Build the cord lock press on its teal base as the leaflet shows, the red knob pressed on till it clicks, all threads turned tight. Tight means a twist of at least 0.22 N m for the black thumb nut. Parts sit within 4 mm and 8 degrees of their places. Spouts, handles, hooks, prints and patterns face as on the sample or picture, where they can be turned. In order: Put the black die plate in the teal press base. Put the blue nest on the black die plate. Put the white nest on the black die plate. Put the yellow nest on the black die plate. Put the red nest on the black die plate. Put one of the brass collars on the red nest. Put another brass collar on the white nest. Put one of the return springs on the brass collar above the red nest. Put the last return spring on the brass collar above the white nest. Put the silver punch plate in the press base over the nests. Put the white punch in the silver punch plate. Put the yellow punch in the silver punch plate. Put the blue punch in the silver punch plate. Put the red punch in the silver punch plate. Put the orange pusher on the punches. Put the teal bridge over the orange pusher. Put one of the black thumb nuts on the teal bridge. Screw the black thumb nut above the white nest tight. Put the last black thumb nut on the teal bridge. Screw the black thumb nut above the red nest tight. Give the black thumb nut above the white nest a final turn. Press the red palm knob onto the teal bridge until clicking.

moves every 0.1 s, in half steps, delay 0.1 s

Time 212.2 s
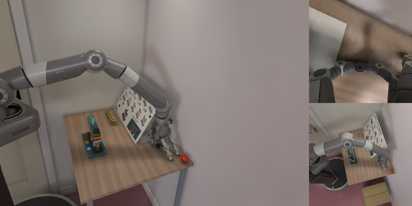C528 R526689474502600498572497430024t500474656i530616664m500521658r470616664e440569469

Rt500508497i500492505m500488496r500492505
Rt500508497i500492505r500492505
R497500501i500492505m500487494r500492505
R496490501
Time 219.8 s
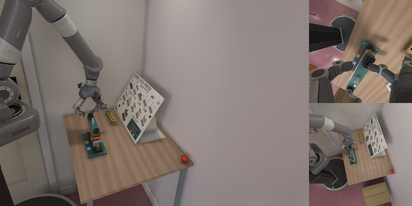C528 R422649485487598485564519574038t500468658i530623659m500529658r470624657e384503457

R501508471i500502498
R486508471
R472508483m500504505
R467508498
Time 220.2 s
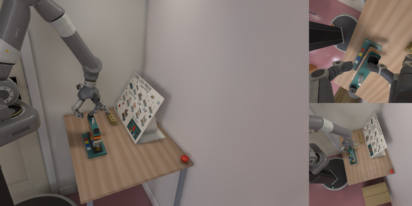C528 R421649480487598485564519575036t500468658i530623659m500527659r470624657e384503455

R472510514i500503497m500505505
R482510526
R497510530m500507505
R514508528m500508505
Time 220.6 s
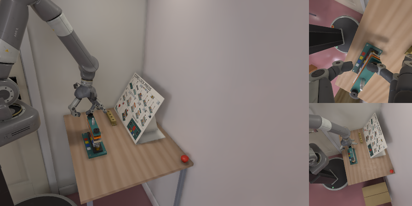C528 R417649484487598485564519574034t500468658i530623659m500525659r470624657e382502455

R527508515m500510505
R534508500m500512505
R529508480m500512505
R516510467m500512505
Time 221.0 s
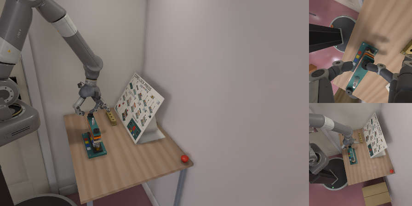C528 R423649486487598485564520574034t500469658i530622659m500526659r470624657e384504457

R498510466497502501500m500512505
R482510469
R472512483
R465512498
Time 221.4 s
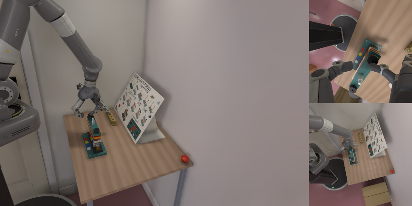C528 R422649480487598485564519574040t500469658i530622659m500532660r470624657e384503454

R467512517
R478512529m500506505
R498512533
R514512528m500506505
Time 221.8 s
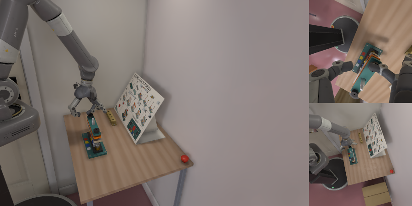C528 R417649484487598485564519574039t500469658i530622659m500530660r470624657e382502455

R526510517
R531510501
R527510481m500511506
R516510469
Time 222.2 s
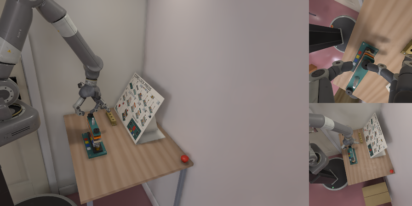C528 R423649486487598485564520574036t500468658i530622659m500527659r470624657e385504458

R498510466m500511506
R482510469
R470512482
R463512497
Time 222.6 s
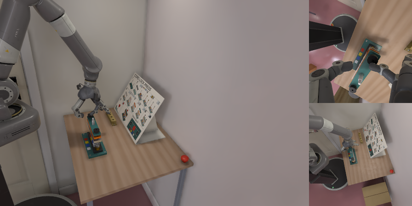C528 R422649480487598485564519574041t500468658i530622659m500532660r470624657e384503454

R467512517
R480512529m500506505
R501512532
R514512528m500507505
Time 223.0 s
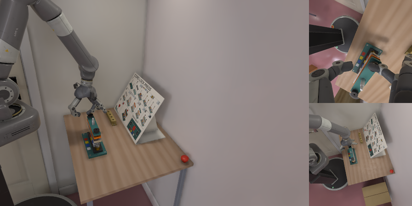C528 R417649484487598485564519574038t500468658i530622659m500530660r470624657e382502455

R524510516
R532510499
R529510482m500511505
R516510469
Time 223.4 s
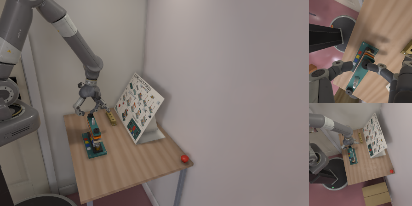C528 R423649486487598485564520574036t500468658i530622659m500527660r470624657e385504458

R498510466m500511505
R482510469m500511505
R470512482
R465512499
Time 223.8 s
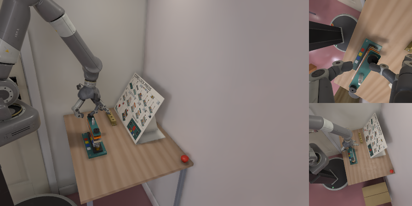C528 R422649480487598485564519574041t500469658i530622659m500533660r470624657e384503455

R467512517m500505505
R480512529m500505504
R498512533
R514512529m500506504
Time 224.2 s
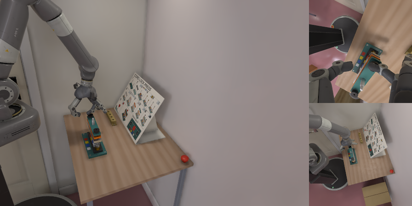C528 R417649484487598485564519574039t500468658i530622659m500530660r470624657e382502455

R524510516
R532510499
R529510482
R516510469m500510505
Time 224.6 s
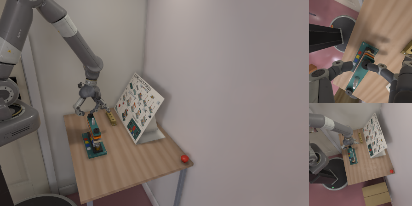C528 R423650486487598485564520574036t500468658i530622659m500528660r470624657e385504458

R498510466m500510505
R482510469
R470510482m500508505
R463512497
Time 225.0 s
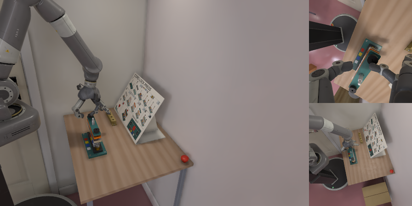C528 R422650480487598485564519574041t500469658i530622659m500532660r470624657e384503455

R467512517m500505505
R480510529
R498510533m500506505
R514510528m500506505
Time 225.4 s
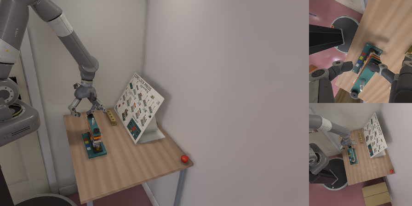C528 R417650484487598485564520574038t500468658i530622659m500530660r470624657e382502455

R527510515
R532510499
R527510481m500510505
R516510469
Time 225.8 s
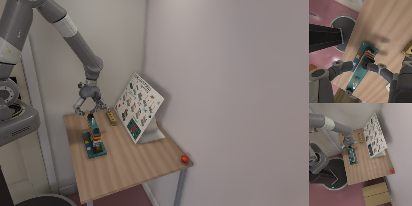C528 R423650486487598485564520574036t500468658i530622659m500527660r470624657e385504458

R498510466m500511505
R482510469m500510504
R472510483
R465512497
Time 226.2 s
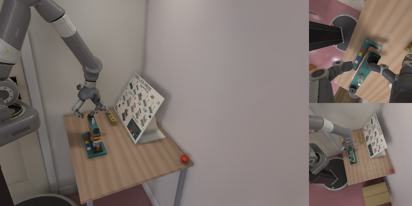C528 R422650480487598485564519574041t500469658i530622659m500533660r470624657e384503455

R467512517m500505504
R478510531m500505504
R498510533m500505504
R514510528m500505504
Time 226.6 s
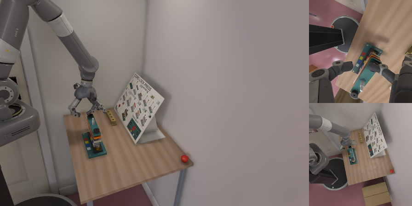C528 R417650484487598485564520574039t500468658i530622659m500531660r470624657e382502455

R524510512
R526508496
R519508491
R510508495m500510505
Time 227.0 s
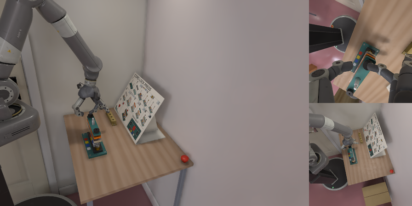C528 R421650486487598485564520574036t500468658i530622659m500527660r470624657e385504458

hold
Rm500511505
R504506499497500501500t500499500m500512505
R508502502500488500500m500513505
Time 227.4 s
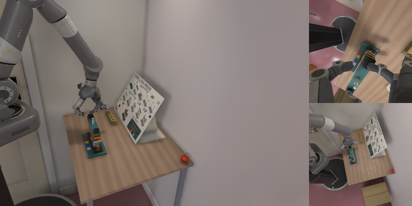C528 R422650485487598485563520575036t500469658i530622659m500528660r470624657e385504458

R511500505504472499500m500513505
R510504509514458496500m500512504
R508508513524450491500
R508514515526446489500
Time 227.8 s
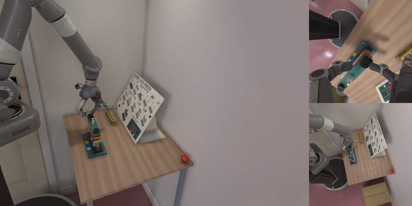C528 R424650487492599489543513589045t500468658i530623659m500537663r470624657e384503455

R507516511524444489500t500501500i500502498m500497498
R505518506517452493500m500493496
R501516503508464496500t500505500m500488496
R500512500503482499500t500512500m500487498
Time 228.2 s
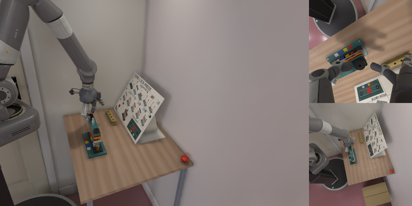C528 R425654489500600503507497600044t500468658i530622660m500535661r470624657e385502450

R498506499m500490499
R500502500500500500500t500499500m500492500
Rt500501498i500502498m500496498r500498502
Rt500506495i500499501m500489493r500493506
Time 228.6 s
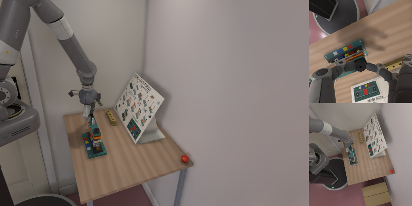C528 R425655489500600503501497600026t500474658i530621660m500523660r470624657e386502450

Rt500514492i500495504m500481487r500493506
Rt500515492i500493506m500481488r500492506
Rt500517492i500492506m500478489r500492506
R499498502500504500500i500492506r500492506
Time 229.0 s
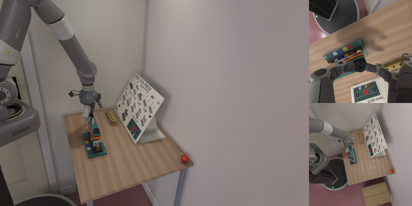C528 R425655489500600503501497600022t500475656i530616665m500521657r470616664e387502451

R499498502500522500500i500493505r500492505
R501498503500540500500r500492505
R501498503500548500500i500498501r500492505
R501500503501552498500r500492505
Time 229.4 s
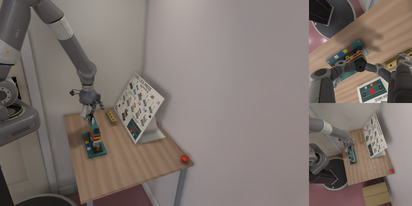C528 R425655489500600503521497598022t500476657i530608670m500521658r470606670e386502451

R501500503501552498500i500499501r500493504
R501498503500552500500i500496502
R501498503500552500500
R504500501500550500500i500498501r500498501
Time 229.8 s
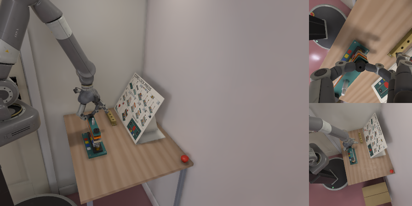C528 R425655489502600503556497583022t500476657i530605672m500521658r470599675e384502453

R504500501500538500500i500497502
R502498501500526500500
R502498501500520500500
R502500501500518500500i500500499r500499500
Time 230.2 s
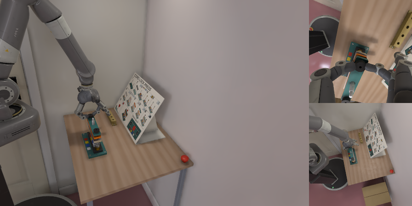C528 R425655489503600502574497567022t500476657i530602674m500521658r470598675e382502455

R504500501500518500500
R504498501500522500500i500500499r500499500
R504498501500534500500i500496502r500498501
R504500501500544500500i500494503
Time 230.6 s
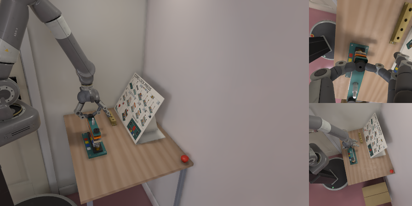C528 R425655489503600502583497556022t500476657i530601673m500521658r470596676e381502456

R504500501500536500500
R504498501500526500500
R504498501500522500500
R500500500500500500500
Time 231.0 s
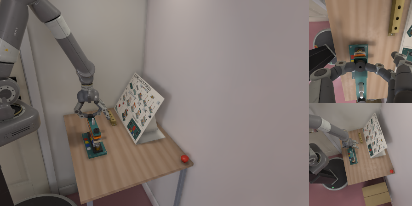C528 R425655489503600501594497535022t500476657i530596676m500521658r470595677e380502457

hold
hold
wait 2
Ri500499500m500478489
R502498501500500500500t500507497m500489496
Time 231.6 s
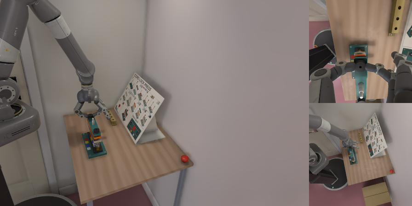C528 R425655489503600501593497537022t500476657i530596676m500521658r470595677e380502457

R502498501500498500500t500499500i500501500m500499500
Rt500498500i500501500m500501500
R500500500t500498499m500502499
Rt500497499m500503499
Rt500494500i500509495m500506500r500510495
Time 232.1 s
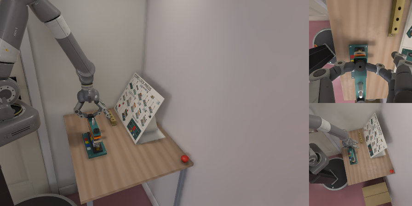C528 R426655489503600501592497539027t500473657i530596676m500523659r470595677e380502457

Ri500517490m500506501r500517491
Ri500519489r500522486
R500498500i500518488m500503501r500518487
R500490500i500512490r500512491
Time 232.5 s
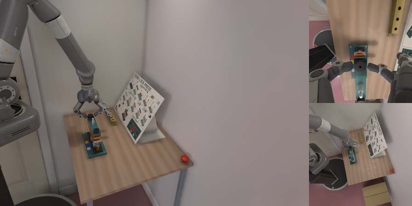C528 R425655489503600501592497538037t500468657i530611668m500529659r470610668e380502457

R501478498500498500500i500507494m500501501r500508494
R503462490500496500500i500505496r500504496
R508452480500490500500i500503497r500502498
R523458455500476500500i500504497r500503497
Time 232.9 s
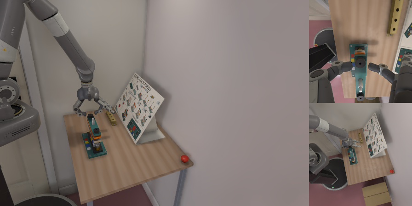C528 R426650488503600501592496540040t500467657i530621660m500531660r470623659e377500453

R536472432499464502500
R544488413499456502500
R548500406500452500500r500504496
R546512407500454500500
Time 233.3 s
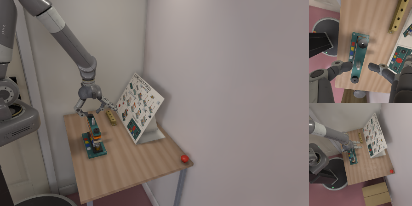C528 R433643474502600503579497561040t500467657i530624658m500531660r470622659e376498443

R543520417498458499500
R531532442498470499500r500504496
R516542469499482497500
R506540487499492497500
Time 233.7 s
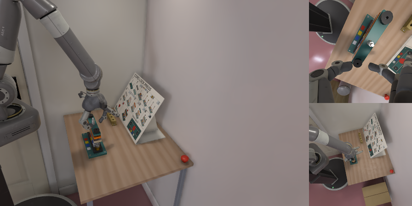C528 R442648457501600504557496582040t500467657i530624658m500531660r470622659e383499441

R501528496t500503501m500497500r500503497
R500514500t500511501m500489500
R498506499t500512500m500488500
R500502500t500500499m500498499r500503497
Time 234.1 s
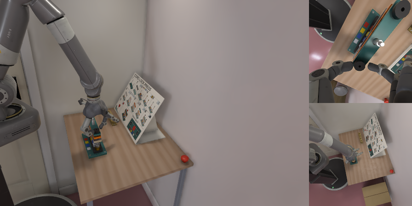C528 R442654455502600503554496584034t500470658i530624658m500527660r470621660e389502443

Rt500503497i500499501m500493495r500501499
R501502503t500510493i500496504m500482488r500498501
Rt500517491i500492507m500474484r500495504
Ri500491507m500476486r500494505
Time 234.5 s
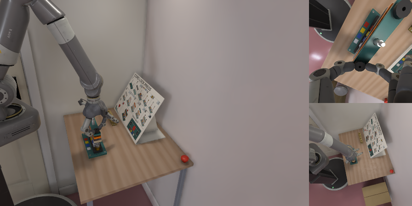C528 R442655455502600503554496584025t500473657i530622659m500522658r470619662e389502443

Rt500519492i500492506m500474486r500495504
Ri500492506m500474486r500496503
Ri500492505
Rt500518491i500493504m500473485r500498502
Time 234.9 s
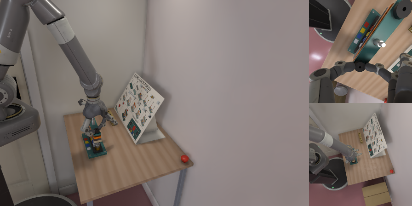C528 R442655455502600503554496584024t500475657i530612667m500521658r470611668e389502443

R502498501500518500500
R502498501500540500500i500495503
R502500501500550500500i500493504r500497502
R503500499500552500500r500496503
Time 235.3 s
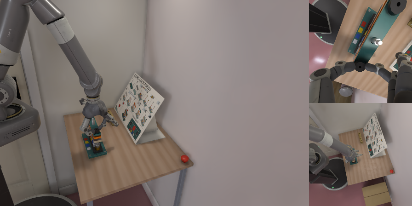C528 R442655455503600503566496575023t500475657i530605672m500521659r470608670e389502444

R503498497500554500500
R503498499500554500500r500499500
R500500500500552500500i500499500r500502498
R501500498500552500500
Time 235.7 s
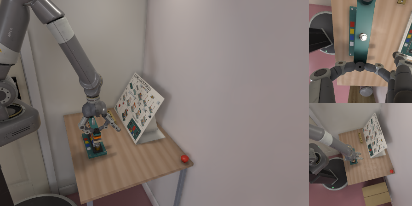C528 R442654455504600502590496544022t500475657i530599675m500520658r470605673e388502447

R501500498499554502500i500498500
R501500498499554502500i500497501
R501500498500542500500
R501500496500528500500
